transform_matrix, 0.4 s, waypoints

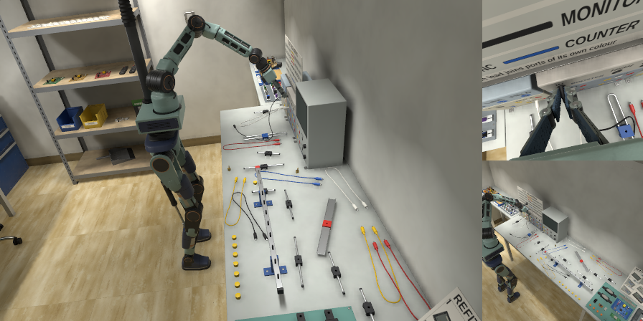R 671 208 187, 52 0 -86, 0 -100 0, 11. Base. Camera 387 -1681 994, 0 84 -55, 99 -6 -10
matrix: 0.856 0.001 0.518 0.671 0.000 -1.000 0.002 0.208 0.518 -0.001 -0.856 0.187; gripper: 0.011
base: 0.000 0.000 0.000

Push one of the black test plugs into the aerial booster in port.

matrix: 0.860 0.001 0.511 0.668 -0.001 -1.000 0.004 0.208 0.511 -0.004 -0.860 0.188; gripper: 0.026
